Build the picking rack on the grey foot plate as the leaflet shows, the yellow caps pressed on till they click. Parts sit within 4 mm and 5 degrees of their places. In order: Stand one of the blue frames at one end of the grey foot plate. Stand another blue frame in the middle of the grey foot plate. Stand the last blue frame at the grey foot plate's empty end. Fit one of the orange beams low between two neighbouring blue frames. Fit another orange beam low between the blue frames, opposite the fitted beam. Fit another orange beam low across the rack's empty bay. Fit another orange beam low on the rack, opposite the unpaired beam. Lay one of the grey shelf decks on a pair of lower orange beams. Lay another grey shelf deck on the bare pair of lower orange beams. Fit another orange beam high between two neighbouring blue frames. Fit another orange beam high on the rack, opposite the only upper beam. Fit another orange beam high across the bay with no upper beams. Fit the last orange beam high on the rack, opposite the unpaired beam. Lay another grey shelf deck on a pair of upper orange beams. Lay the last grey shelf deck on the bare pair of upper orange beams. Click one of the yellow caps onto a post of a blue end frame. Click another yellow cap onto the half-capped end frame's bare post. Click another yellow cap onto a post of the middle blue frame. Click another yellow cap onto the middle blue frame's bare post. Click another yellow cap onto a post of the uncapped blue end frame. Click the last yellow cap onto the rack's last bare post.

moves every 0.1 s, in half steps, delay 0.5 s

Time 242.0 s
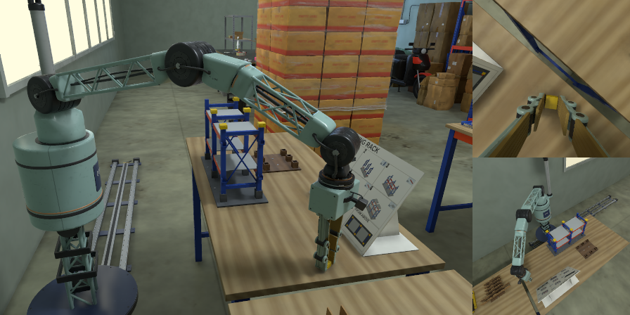C522 R566658455500600500430500429026e469530506

R500486500
R498470502
R489446515500502500500
R479432532
R466422551500504502500
R457424564500506502500
R452428570502508504500
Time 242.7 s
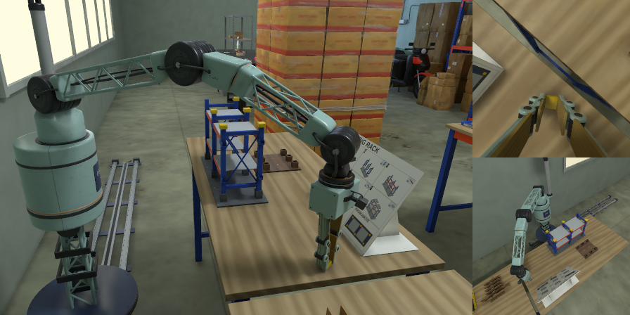C522 R566656455500600500430500429026e469529506

R450428572502508504500
R450430572504508506500
R450432572504506506500
R448432575504506506500
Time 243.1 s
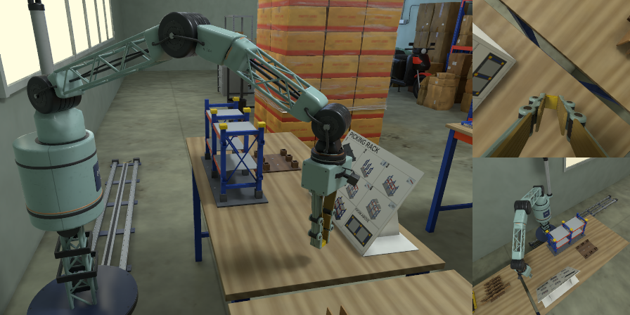C522 R561642463502600499428500430026e465511511

R450434576502508506500
R450434576502508506500
R450436574502508506500
R448436577504508506500
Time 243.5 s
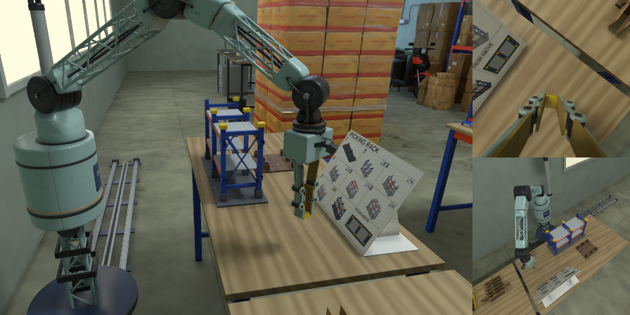C522 R550627478502600499424501434026e457486521

R448438579504508504500
R450438578502508504500
R451440580502508504500
R451442580502508506500
